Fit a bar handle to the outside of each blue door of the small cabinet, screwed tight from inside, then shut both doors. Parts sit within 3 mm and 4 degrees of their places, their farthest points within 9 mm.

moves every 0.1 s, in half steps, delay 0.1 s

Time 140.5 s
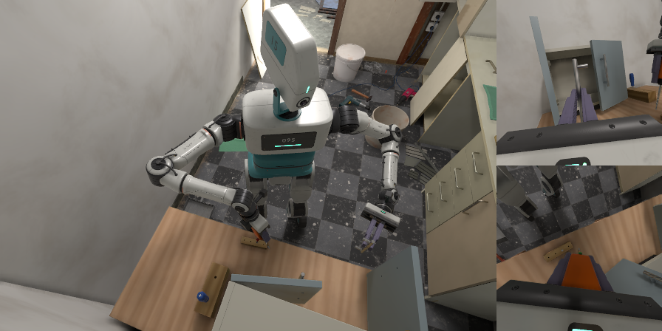C556 R500753336527595485561471426042e412680372 L592738319442486420419503558011e647734446

R591466454471494455500e492524504 L559482482488484509500
R585464455470492457500e497530500 L562482482488478506500
R579462457470492460500e502532497 L560482481489476504500
R576458460471492462500e502534494 L553484480494476505500
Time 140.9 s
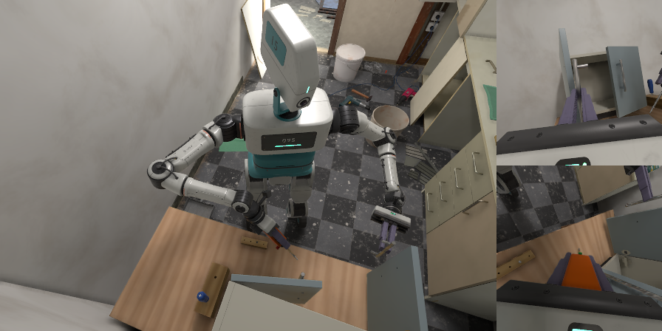C556 R519747326556576468549438438042e411685372 L605735315454476415412503547011e643740446

R576456460471490462500e512538491 L545484481498478503500
R576454460471486462500 L535486484500482503500
R578450461470484464500 L527488485500486503500
R580442461465482463500 L519488489502490501500
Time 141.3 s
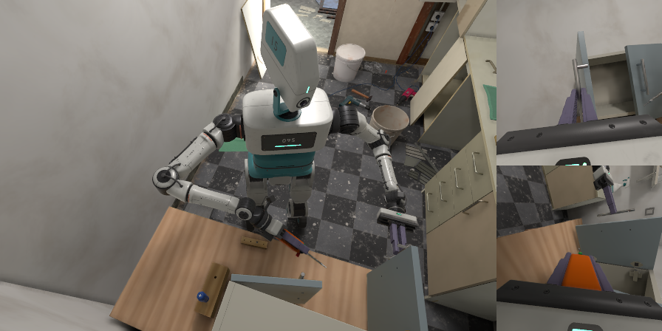C556 R538736316579546460531413461042e414696369 L615731310469473409405501532011e637746447

R583438461465480463500 L513492493502494501500
R580436465467476464500 L509494495500496500500
R573436470469476468500 L506496495500496500500
R558442477474480475500 L505496496
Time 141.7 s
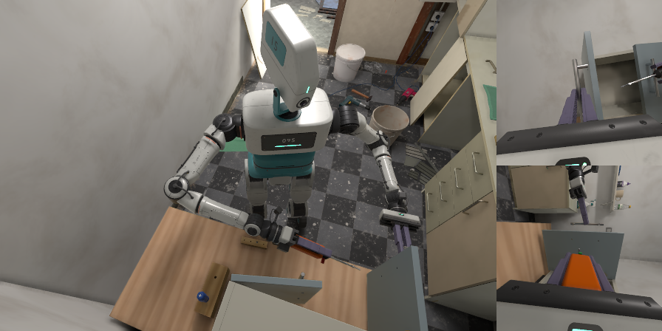C556 R554724310593517467512402485042e422699364 L617730309473474407404500528011e637746447

R544452486481484483500
R527464491487488490500
R518476493492492494500
R510486497495494496500
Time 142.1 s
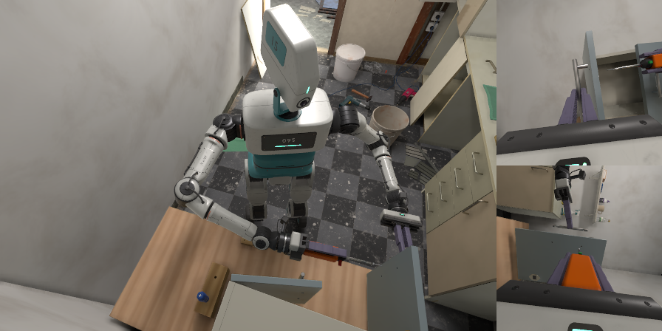C556 R563715306597501477500400499042e434692357 L618730309473474407404500528011e637746446

R506494499
R503496500
hold
hold
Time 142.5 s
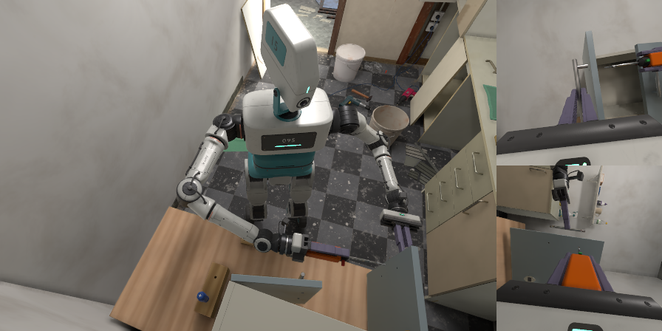C556 R564714306598500479500400500042e435692357 L618730309473474407404500528011e637746446

R504498498 L497498488500498500500
R510498497 L494498475
R512498497 L490500464
R512500497 L487502457
